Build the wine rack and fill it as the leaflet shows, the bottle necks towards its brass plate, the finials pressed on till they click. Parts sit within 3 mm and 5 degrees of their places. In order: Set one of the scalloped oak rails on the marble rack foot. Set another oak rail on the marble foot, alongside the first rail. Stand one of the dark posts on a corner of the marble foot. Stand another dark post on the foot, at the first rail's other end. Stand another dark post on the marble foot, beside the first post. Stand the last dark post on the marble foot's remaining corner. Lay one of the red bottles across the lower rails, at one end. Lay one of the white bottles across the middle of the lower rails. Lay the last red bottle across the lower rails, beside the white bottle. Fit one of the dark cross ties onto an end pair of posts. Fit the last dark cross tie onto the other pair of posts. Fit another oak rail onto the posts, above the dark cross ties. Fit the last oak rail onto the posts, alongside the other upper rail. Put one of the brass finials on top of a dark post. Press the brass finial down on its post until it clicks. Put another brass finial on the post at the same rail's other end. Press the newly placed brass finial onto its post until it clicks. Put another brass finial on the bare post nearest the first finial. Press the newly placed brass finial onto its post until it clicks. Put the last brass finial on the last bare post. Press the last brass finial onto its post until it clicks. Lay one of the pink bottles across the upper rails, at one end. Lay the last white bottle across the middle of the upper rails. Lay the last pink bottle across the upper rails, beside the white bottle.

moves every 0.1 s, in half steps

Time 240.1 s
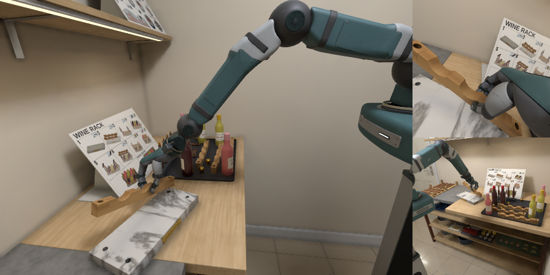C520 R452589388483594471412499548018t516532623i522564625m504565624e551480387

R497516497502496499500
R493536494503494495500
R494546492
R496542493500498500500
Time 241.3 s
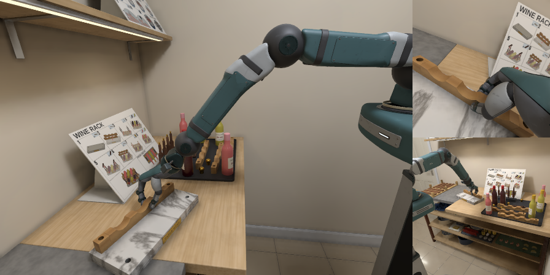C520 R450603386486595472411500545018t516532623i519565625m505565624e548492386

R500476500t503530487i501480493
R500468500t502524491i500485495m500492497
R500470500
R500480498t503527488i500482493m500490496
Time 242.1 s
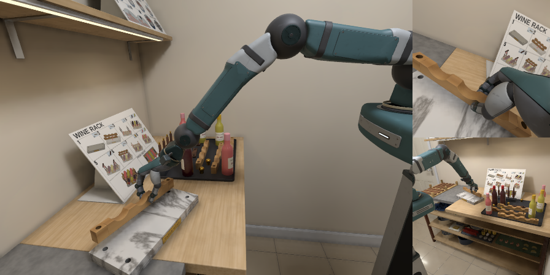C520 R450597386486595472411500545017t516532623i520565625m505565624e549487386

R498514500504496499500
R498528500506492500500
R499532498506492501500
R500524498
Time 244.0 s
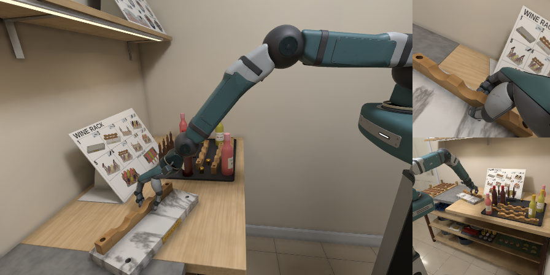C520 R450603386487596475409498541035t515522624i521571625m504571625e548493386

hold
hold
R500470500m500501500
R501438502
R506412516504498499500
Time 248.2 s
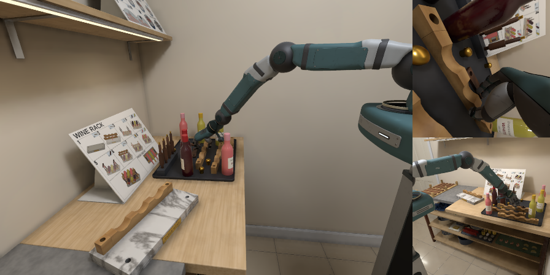C520 R493607504507588547401500515035t515522624i521571625m504572625e568498436

R500536498
R500520500
hold
hold
hold
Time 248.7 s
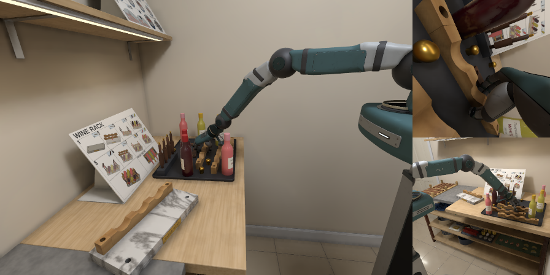C520 R493610505507588548401500515035t515522624i521571625m504572625e567502436

Rt500511500i500489500m500488500
Rt500510498i499494499m500497499
Rt500504500i500497500m500496500
Rt500503499i500497499m500498499
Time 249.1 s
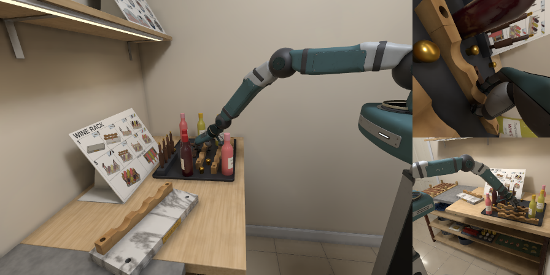C520 R493610504507588548401500515023t515529624i521566625m504567625e567502436

Rt501517495i499486496m500491498
Rt503532487i499477492m500487495
Rt504538482i499475489m501486494
Ri499476490m501488495
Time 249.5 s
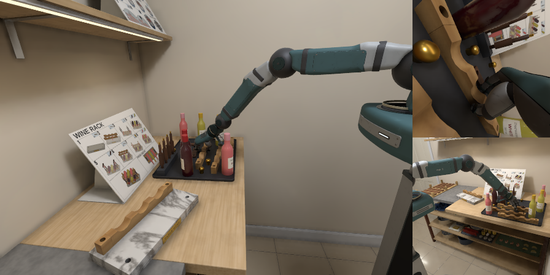C520 R493610505507588548401500515018t515530624i523563625m504563625e567502436

Rm501487495
Rt505537482
Rt506535484i496478491
Rt506533486i497479492m500487495
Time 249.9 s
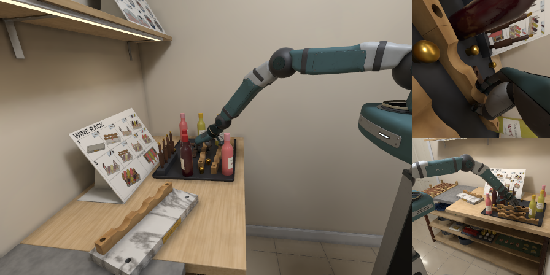C520 R493610504507588548401500515018t514531624i522563625m505564625e567502436

Rt505531487i498480492m500488495
Rt504529488i500481493m500490496
R500494500t504527489i499482493
R500470500t503526490i500483493m500491496
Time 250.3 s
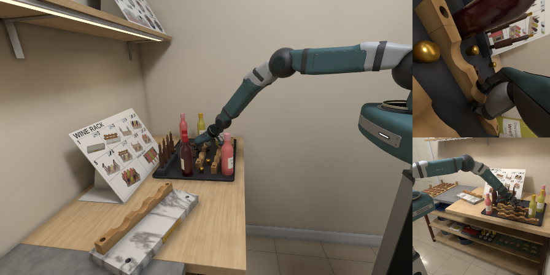C520 R493610504507588548401500515018t516530624i521563625m504564625e567502436

R500440500t503525491i499483494
R500416500
R500406498t503526490
R501400496
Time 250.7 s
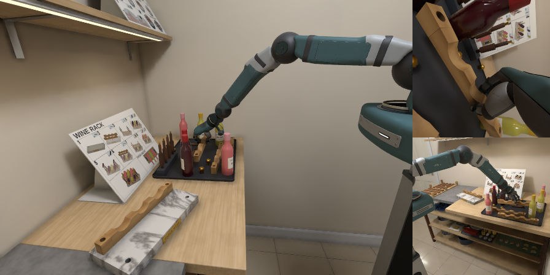C520 R493594504507588548401500515018t516530624i520563625m504563625e569489435

R503396488498502501500t502527489i500482493
R507400467493504502500t502529489i500481493
R513414441490506506500t502529488i500480492
R518442416486508507500m501491496
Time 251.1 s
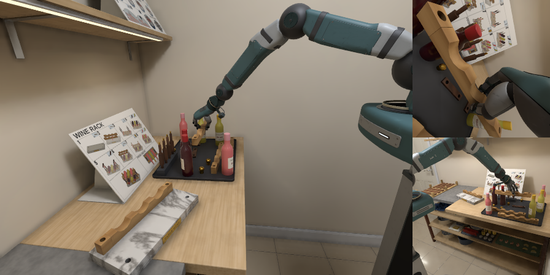C520 R494574497506589545401498517018t516530624i521563625m504563625e573470429

R520470398483508508500
R520488390481508510500
R523494388481510510500
R523496388481510510500
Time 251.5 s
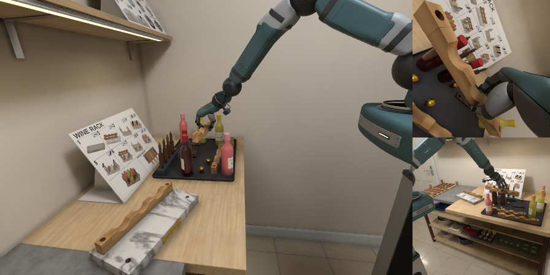C520 R499570475501594533403493524018t516530624i521563625m505563625e576456420

R519498385479508509500
R513498384480506507500
R507498384480506507500
R497496384478506507500
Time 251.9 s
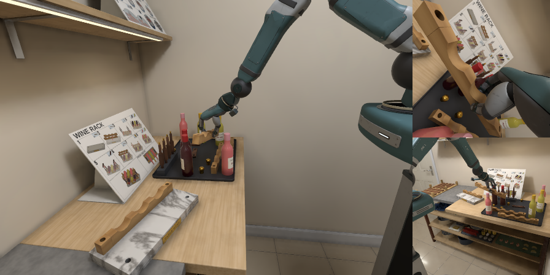C520 R502569451496598520405490529018t516530624i521563625m505564625e577449410

R488496385478506507500
R478496387478506507500
R469498389476506506500
R458496390476504506500
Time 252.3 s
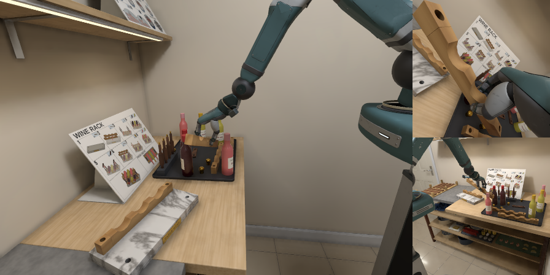C520 R498569428492600504407491535018t516530624i521563625m505564625e576446401

R449496394476504504500
R444496397476506504500
R439496400476506504500
R436496403477506502500
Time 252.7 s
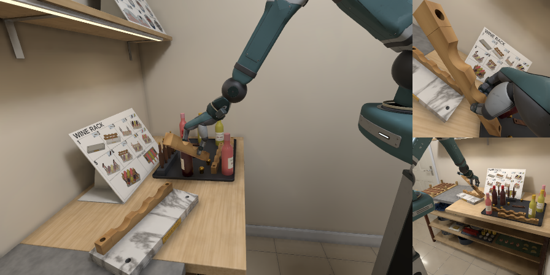C520 R486568406488599488408494540018t516530624i521563625m505564625e571448393

R436500405477508500500
R444520413479508501500
R452540428483506502500
R472552456
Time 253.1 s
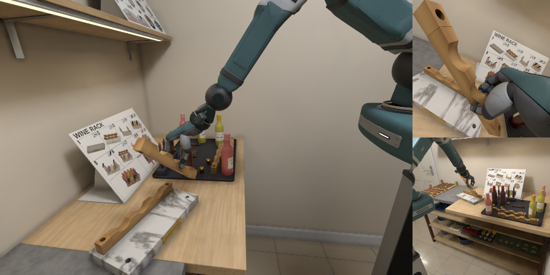C520 R474572388487596474411500545018t516530624i521563625m505564625e564455387

R490550483496502501500
R501532496
hold
hold
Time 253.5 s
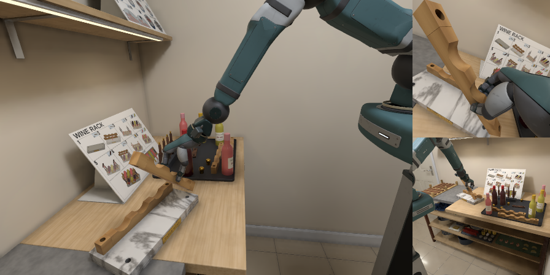C520 R472579386487595472411501546018t516530624i521563625m505564625e560460386

R500498500
R500502500
R498516500502498500500
R496530499504496501500
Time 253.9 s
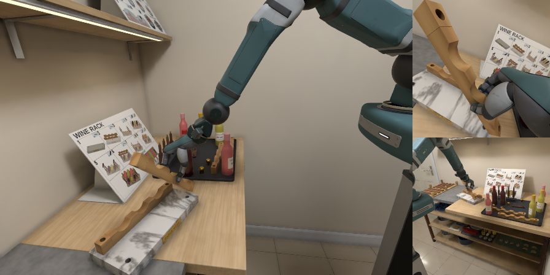C520 R472580386487595473411500545018t516530624i521563625m505564625e560461386

R492536490502496500500
R490534481
R489534477498500501500
R491536477495500503500
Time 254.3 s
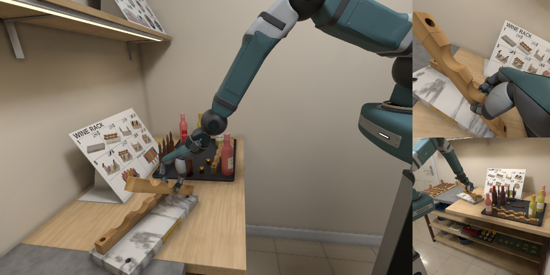C520 R470588383487595473410500543018t516530624i521563625m505563624e556467385

R491538477t502530487m500491497
R491540479496500501500t502531487i499479492
R492538482
R494540484498500501500
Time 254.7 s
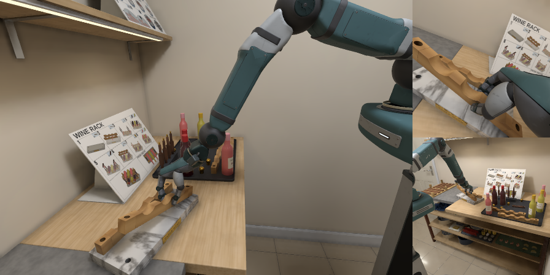C520 R468596379487595471410500543018t515530624i522563625m504563624e553475383

R495540486497500503500
R497536489t503529488i498480492m500491498
R498520493
R499506496
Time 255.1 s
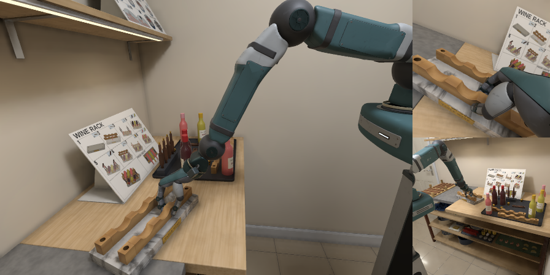C520 R468603377485594470410500543018t515531624i520563625m504564625e550481382

R501500496t503527489i500481492m500492497
hold
Rt503526490i500482493
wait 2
R499500496
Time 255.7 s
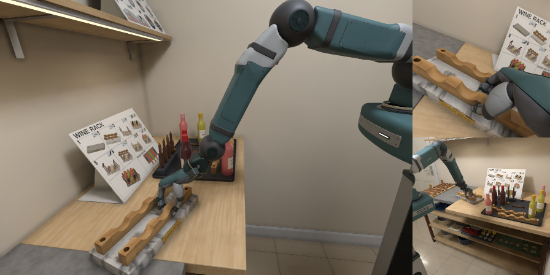C520 R468603377485594470410500543018t515530624i521563625m504564625e550481382

hold
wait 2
Rt501514496i499491497m500496499
Rt499500500i500499500m500499500
Rt500498500i500502500m500502500
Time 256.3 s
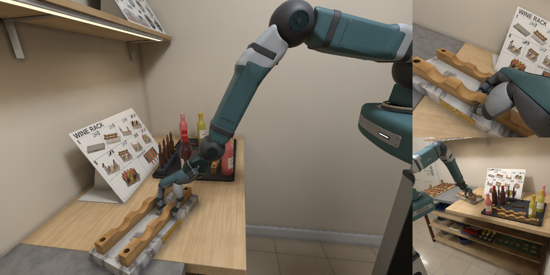C520 R467603377485594470410500543021t514528624i521564625m503564625e550481382

Rt500497500i500504500m500504500
Rt501494500i500508500m500508500
Rt501493500
Rt501496500i500504500m501503500
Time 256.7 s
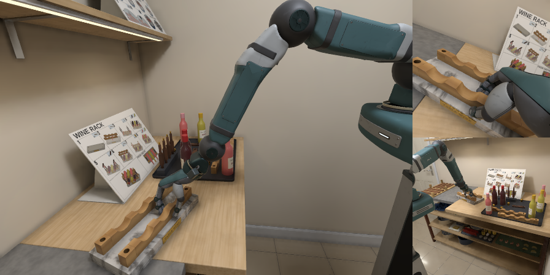C520 R467603377485594470410500543034t515522624i521572626m503572625e550481382

Rt500499500
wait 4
R501500502
hold
hold
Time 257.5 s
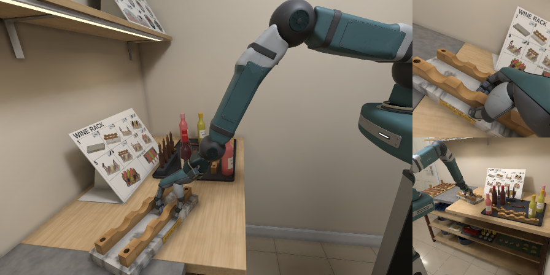C520 R468603377485594470410500543034t515522624i521572625m504571625e550481382

hold
R500474500
R501446504
R502426515502500499500
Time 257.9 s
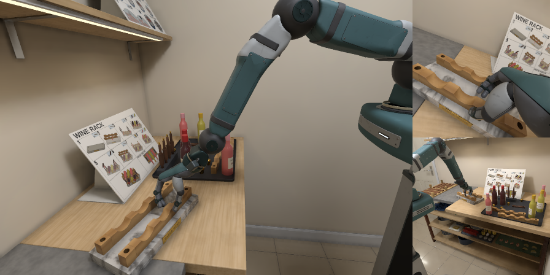C520 R468596378485594470410499543034t515522624i521572625m504571625e552476382

R504422532507498498500
R507442560512496495500
R511468585518494494500
R510486596520492493500
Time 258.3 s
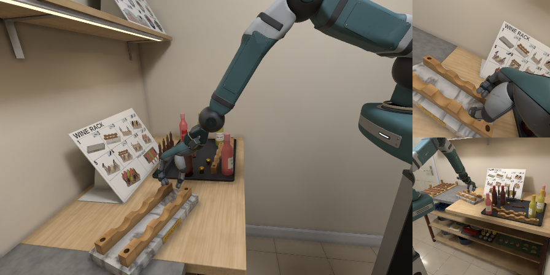C520 R470586392489597479408498540034t515522624i521572625m504571625e557467387

R511490600518492492500
R511490600518494492500
R511490600518492492500
R512490598518492492500
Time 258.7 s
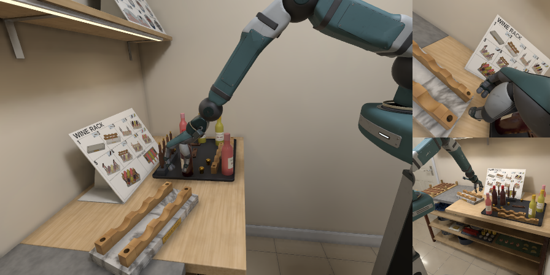C520 R472584412495600492406498535034t515522624i521572625m504571625e559465396

R511490594517494492500
R510492575512494493500
R508496556510496494500
R505498530
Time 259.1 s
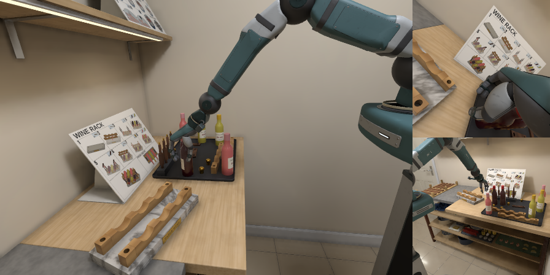C520 R474583427500600500405500531034t515522624i521572625m504571625e560466402

hold
R501500502
hold
hold
hold
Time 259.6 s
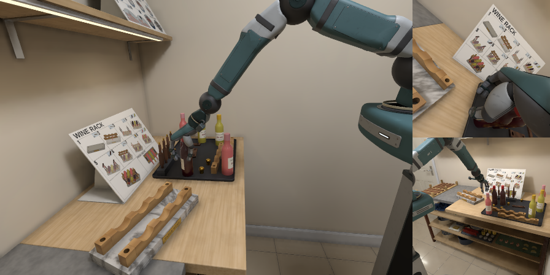C520 R475583427500600500405500531034t515522624i521572625m504571625e561466403

B504500500
B517500499
B533500497
B545500495
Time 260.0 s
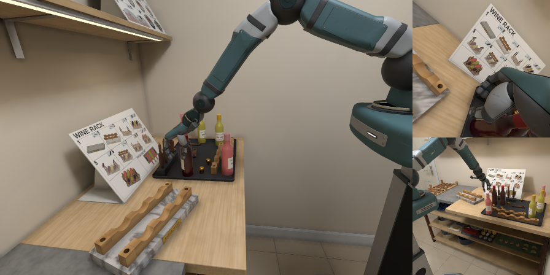C520 R466582430500600500405500532034t515522624i521572625m504571625e554466405

B550500495
B547500495
B536500496
B519500498
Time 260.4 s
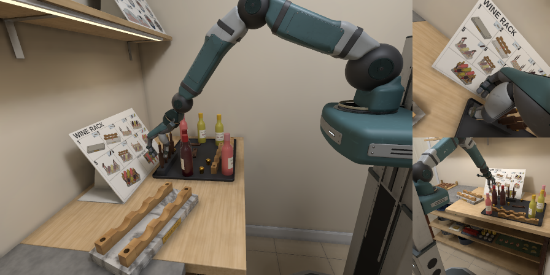C520 R449583438500600500406500533034t515522624i521572625m504571625e537466412

hold
hold
hold
hold
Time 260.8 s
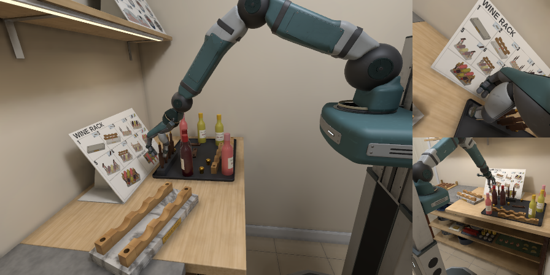C520 R450583438500600500406500533034t515522624i521572625m504571625e535466412

hold
hold
hold
hold
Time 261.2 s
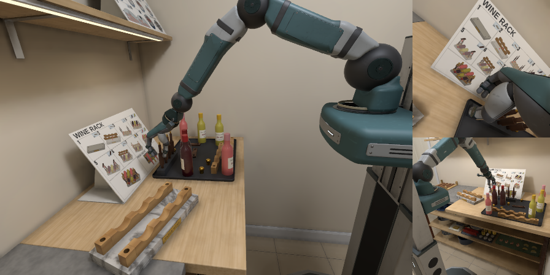C520 R450583438500600500406500533034t515522624i521572625m504571625e535466412

R500472500m500501500
R501440504
R502416517500504500500
R503414538500506500500
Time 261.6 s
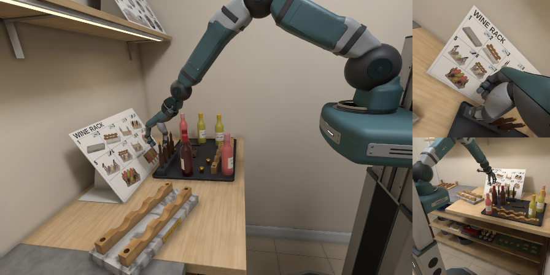C520 R450570440500600500406500534035t515522624i521572625m504572625e539460411

R503436567500510500500
R503468592500514500500
R506498605500516500500
R506514607500516500500
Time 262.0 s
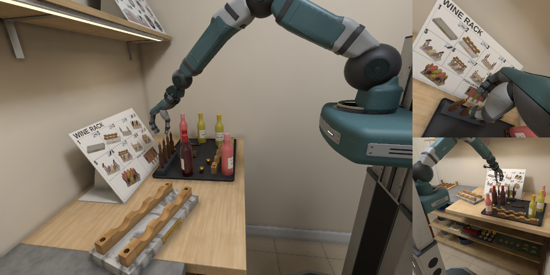C520 R451564459500600500410500544035t515522624i521572625m504572625e542458417

R507522607500516500500
R507522607500516500500
R507522607500516500500
R507520601500514500500
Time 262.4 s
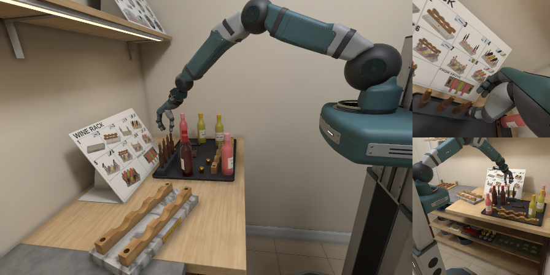C520 R452569481501600499416501554035t515522624i521572625m504572625e541468427

R508516581502510500500
R505512559502508500500
R504506532
hold
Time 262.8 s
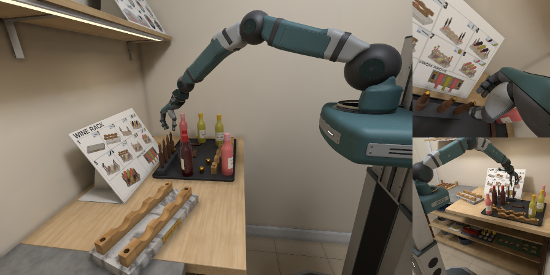C520 R453571491500600500418501558035t515522624i521572625m504572625e541475433

R501498502
hold
hold
hold
R498520500
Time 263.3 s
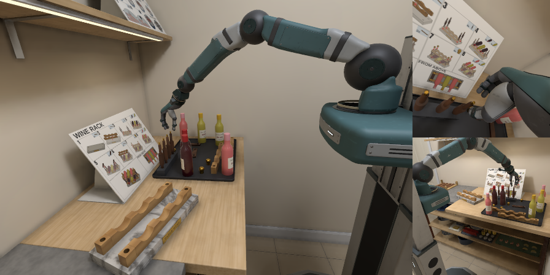C520 R453571491500600500418500558035t515522624i521572625m504572625e541475433

R498540501
R500556502
R500562502
R500564498
